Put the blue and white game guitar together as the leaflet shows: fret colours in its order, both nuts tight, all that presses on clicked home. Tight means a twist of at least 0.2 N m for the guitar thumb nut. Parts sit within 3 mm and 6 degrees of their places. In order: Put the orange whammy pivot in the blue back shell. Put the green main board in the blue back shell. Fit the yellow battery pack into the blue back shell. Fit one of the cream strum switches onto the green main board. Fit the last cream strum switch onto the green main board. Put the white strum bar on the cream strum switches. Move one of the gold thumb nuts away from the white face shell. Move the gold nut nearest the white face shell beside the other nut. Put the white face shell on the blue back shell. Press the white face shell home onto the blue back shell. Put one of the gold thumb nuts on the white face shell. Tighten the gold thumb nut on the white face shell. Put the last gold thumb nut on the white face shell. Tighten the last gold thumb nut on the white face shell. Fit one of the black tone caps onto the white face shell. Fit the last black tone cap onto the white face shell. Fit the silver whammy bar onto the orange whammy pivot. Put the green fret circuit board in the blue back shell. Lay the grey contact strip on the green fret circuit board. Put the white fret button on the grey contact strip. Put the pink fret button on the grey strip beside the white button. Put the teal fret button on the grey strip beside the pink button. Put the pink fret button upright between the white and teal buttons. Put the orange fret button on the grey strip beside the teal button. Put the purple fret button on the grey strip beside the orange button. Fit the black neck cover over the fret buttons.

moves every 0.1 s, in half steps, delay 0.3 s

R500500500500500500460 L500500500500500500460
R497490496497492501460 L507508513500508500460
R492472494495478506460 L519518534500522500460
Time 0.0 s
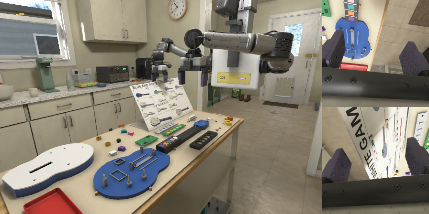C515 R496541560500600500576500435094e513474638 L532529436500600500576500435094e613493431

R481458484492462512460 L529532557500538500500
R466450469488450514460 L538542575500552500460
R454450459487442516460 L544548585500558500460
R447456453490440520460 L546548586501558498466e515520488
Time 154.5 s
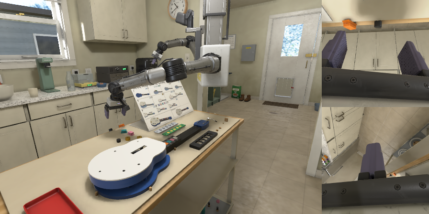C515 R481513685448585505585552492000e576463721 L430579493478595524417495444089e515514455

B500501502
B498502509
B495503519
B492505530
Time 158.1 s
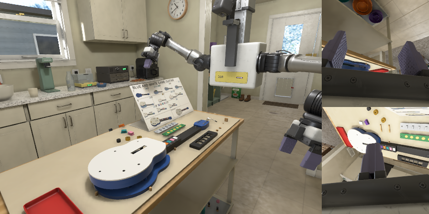C515 R477515524465585461557553563000e504465622 L601581369468595496496495400089e682516414

R500548500e498542499 L500546500e498542499
R500538500e500538500 L500536500e500538500
R500520500e502530501 L500520500e502528501
Re502514501
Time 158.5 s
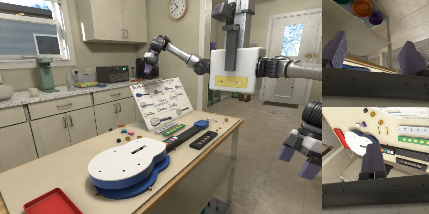C515 R477525524465585461557552563000e504474622 L601591369468595497495495400089e682526414

hold
hold
hold
L497502501500502500500
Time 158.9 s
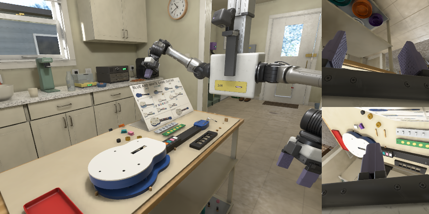C515 R477528524465585461557552563000e504478622 L601593369468595497496495400089e682529414

L478498504493512501500
L455494509483526503500
L430488514476540503500
L414486515470550503500
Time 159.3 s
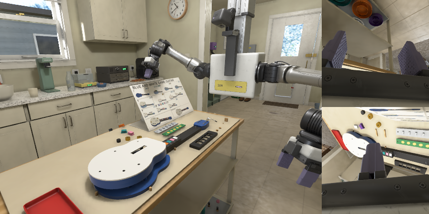C515 R477528524465585461557552563000e504478622 L600594369468595496494494400089e681529414

L404484517466554501500e437490493
L404484517464554500500
L406484517462554499500
L408488518463552497500
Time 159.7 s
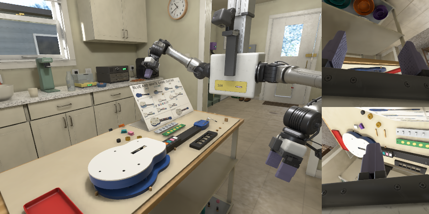C515 R477528524465585461557552563000e504478622 L584591372464593489463475411089e670529413

L406486517463552497500
L404484517462552496500
L407484516461550494500e424490509
L406484517459548493500e419486513
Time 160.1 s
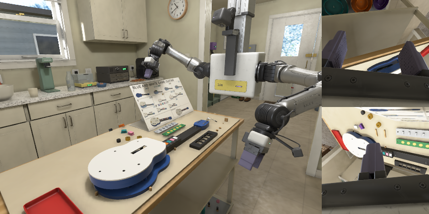C515 R477528524465585461557552563000e504478622 L561587377458588479429453448089e656528413

L406482517459548493500
L406482517458548490500
L406484517457548487500
L406484517457546487500
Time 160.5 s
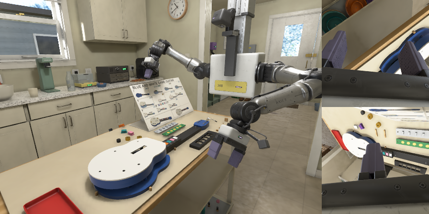C515 R477528524465585461557552563000e505478622 L540584380452583470415448494089e639526416

L406484517455544486500
L408484518455544486500e411496542
L410484517456540485500
L417484514459536484500
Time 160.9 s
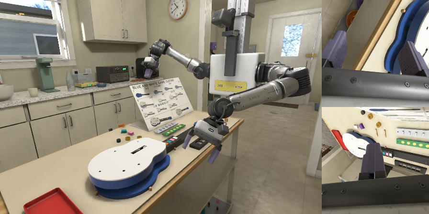C515 R477528524465585461557552563000e504478622 L519580384448576461416463540089e620527423

L441490510471526487500
L463494506483516494500
L486498502492506498500
hold
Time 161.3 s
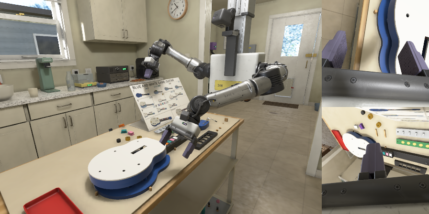C515 R477528524465585461557552563000e504478622 L503577388445570455427486567089e604528434

hold
L500500500500500500500
hold
hold
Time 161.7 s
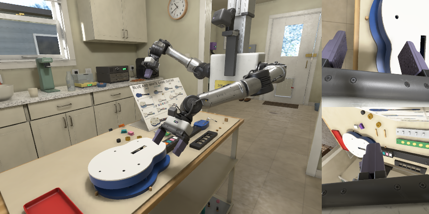C515 R477528524465585461557552563000e504478622 L500577388444569454430491571089e602528435

Re490516502
Re481534506
Re479542505
Re483536503
hold
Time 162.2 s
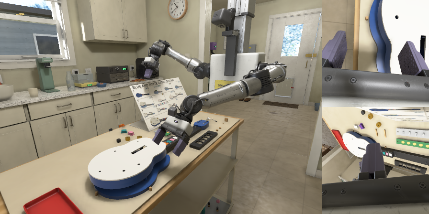C515 R477528524465585461557552563000e502482623 L500577388444569454430491571089e602528435

hold
hold
hold
Re507484499
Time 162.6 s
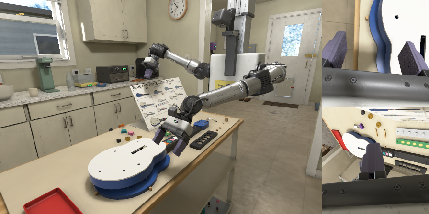C515 R477528524465585461557552563000e500486623 L500577388444569454430491571089e602528435

Re518464496
Re525452495
Re527450491
Re529448488
Re523460489
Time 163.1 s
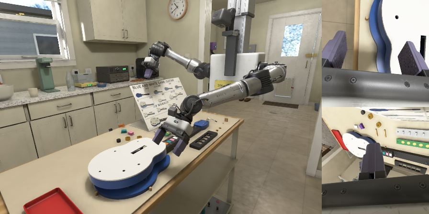C515 R477528524465585461557552563000e504480622 L500577388444569454430491571089e602528435

hold
hold
hold
R500492500e501490498 L498492499e499492502
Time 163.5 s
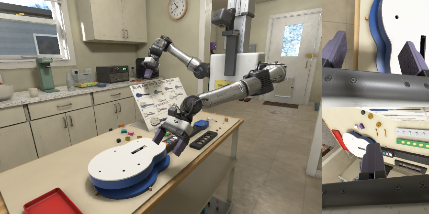C515 R477528524465585461557552563000e508472621 L500577388444569454430491571089e602528435

R500478500e501474498 L500478500e499476502
R500462500e500460500 L500460500e500462500
R500450500e502454501 L499450497e501454498
R500446500e502454501 L501448498e501452498
R500448500e502456501 L500448500e501450498
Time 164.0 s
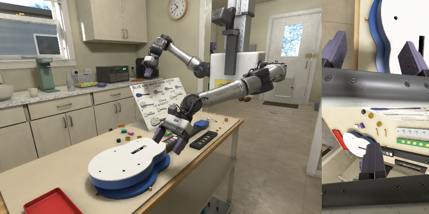C515 R477523524465585461557552563000e508467620 L500572388444569454430491571089e602523435

R500456500e500458500 L500456500e500456500
R498458499e500458500 L499458502e500458500
R500460500e500458500 L499460502e500460500
R500460500e500458500 L500460500e500460500
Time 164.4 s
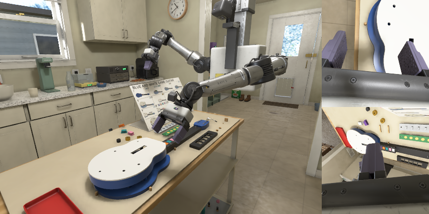C515 R477513524465585461557552563000e509457621 L500562388444569454430491571089e602513435

R500468500e498460499 L500470500e499464502
R500482500e496472498 L500482500e499476502
L500496500
hold
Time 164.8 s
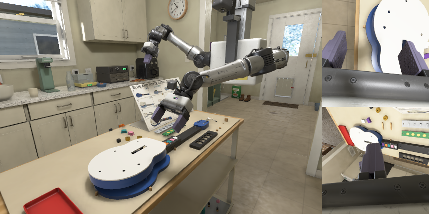C515 R477504524465585461557552563000e508448621 L500553388444569454430491571089e602504435

R500500500
hold
hold
hold
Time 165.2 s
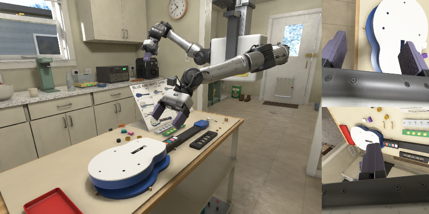C515 R477503524465585461557552563000e508447620 L500552388444569454430491571089e601503436

R498498504
R496498507500502500500
R495496511498504499500
R493494514497504501500
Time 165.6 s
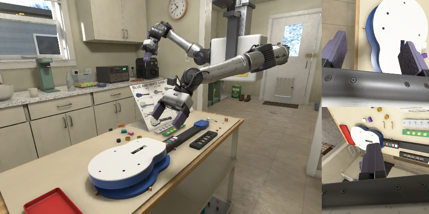C515 R477503524465585461557552563000e508447621 L500552388444569454430491571089e601503436

R491494518497504501500e508504520
R488494523498506499500e509506522
R486492527496506498500e509510527
R487492529494508499500e509514531
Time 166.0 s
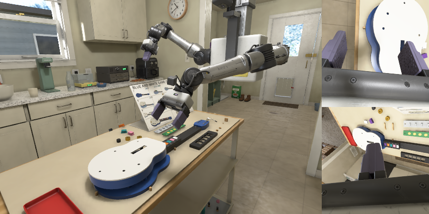C515 R475502527464584460559554561000e509448624 L500552388444569454430491571089e601503436

R486494531494508499500e509516531
R486496533495508497500
R486496536495508497500
R486496536495508497500e509524536
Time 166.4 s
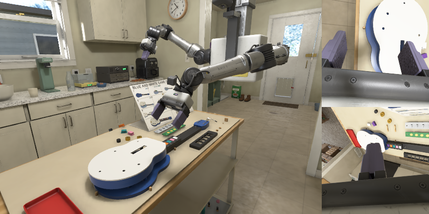C515 R472500534463583459563555555000e511451631 L500552388444569454430491571089e601503436

R488498537493508496500e510526534
R489502535491508495500
R490506533492508494500
R492506529492508494500
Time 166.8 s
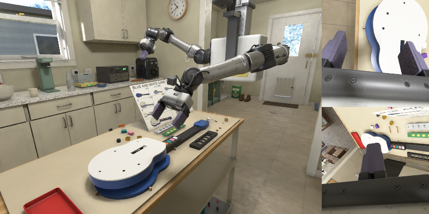C515 R470500541462582457567556549000e513457639 L500552388444569454430491571089e601503436

R496508525490506493500e503546530
R498512521490504493500e499552529
R499514515490502493500e497552523
R500514509490500493500e494554517
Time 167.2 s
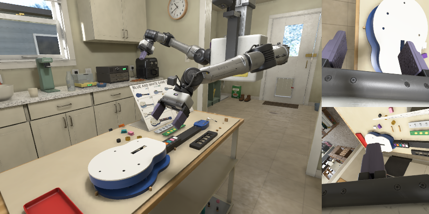C515 R468501548464581453572556541000e514467646 L500552388444569454430491571089e601503436

R504516502490498493500e490556511
R507516495490496493500e488552505
R511516488491496491500e483554498
R512514481493494492500e479552492
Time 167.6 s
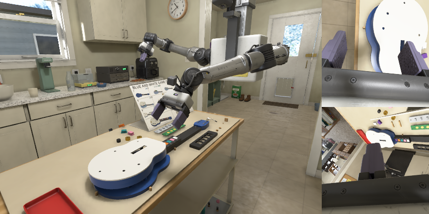C515 R468504550468579447575555536000e513479650 L500552388444569454430491571089e601503436

R515510474492490494500e478550486
R519508467492488494500e474548480
R522504462493486496500e471542477
R523502455495486497500e471536469
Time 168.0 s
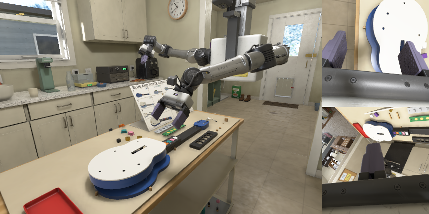C515 R471507546476577441577553537000e509490649 L500552388444569454430491571089e601503436

R526498453496484498500e469530464
R529494452498482499500e469524460
R532490451499482502500e470514458 Le501498498
R532486449500482504500e469504455 Le501500498
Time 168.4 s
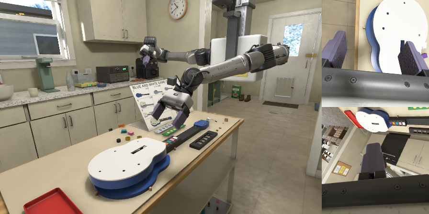C515 R477507535486575435573553544000e502498642 L500552388444569454430491571089e601503436

R535482448501482507500e471496452 Le501500498
R536480451503482508500e473490452 Le501500498
R536478455504482509500e476484454
R537474458504482511500e479478453
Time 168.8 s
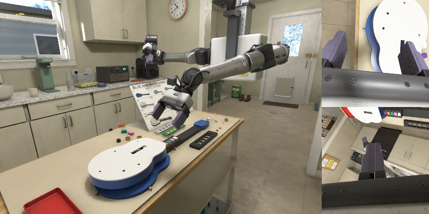C515 R483505526491574434565555553000e495499632 L500552388444569454430491571089e601503436

R538474461505484512500e481472454
R536474464507486513500e483468458
R531474469508486515500e488460458
R530476472508486515500e492456462
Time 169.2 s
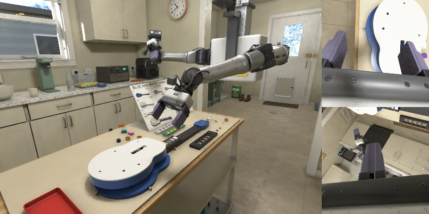C515 R491499516494576436553557563000e490495622 L500552388444569454430491571089e601503436

R530474477507488517500e497452467
R528474480507490517500e499454470
R524476483510492516500e501452471
R521478486510494516500e504452475
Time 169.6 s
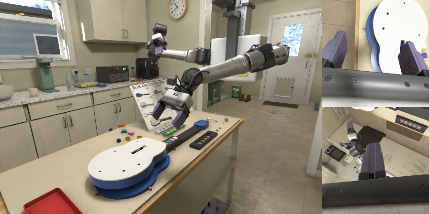C515 R499493509490579440538559572000e488485613 L500552388444569454430491571089e601503436

R519478489507496517500e507454481
R517478493507496517500e510454485
R513478496508496515500e512454486
R511480496508498515500e511460488
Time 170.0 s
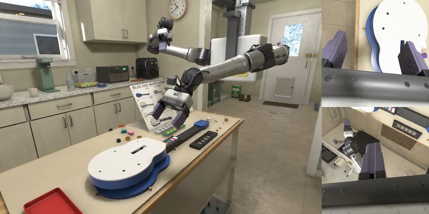C515 R503489507483581444528558576000e489475608 L500552388444569454430491571089e601503436

R510484498506498514500e512464490
R509484500505500512500e513466493
R506484501505500512500e512468495
R504486500505500512500e512472495
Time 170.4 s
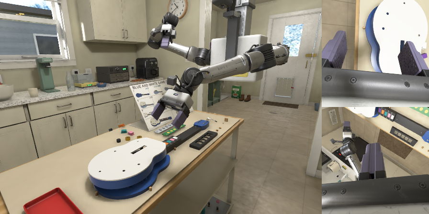C515 R506484506474582449519556580000e492466605 L500552388444569454430491571089e601503436

R504488502504500509500e511476496
R504490502504500506500e510480498
R502492501502500505500e509484500
R500494500502500505500e507488499
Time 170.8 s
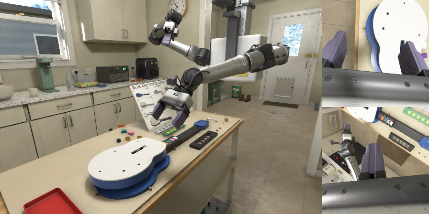C515 R507482506468582452515555582000e494460604 L500552388444569454430491571089e601503436

hold
R502498501
hold
hold
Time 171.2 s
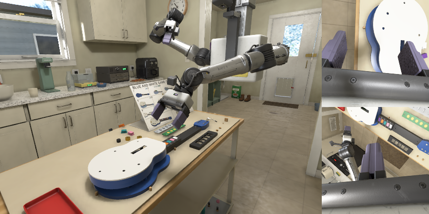C515 R507480506466581453514554583000e496457604 L500552388444569454430491571089e601503436

hold
R498504499 L500504500
R498516499e500514500 L500516500e500514500
R500530500e500530500 L500532500e501530498
R502544501e500542500 L502544501e500542500
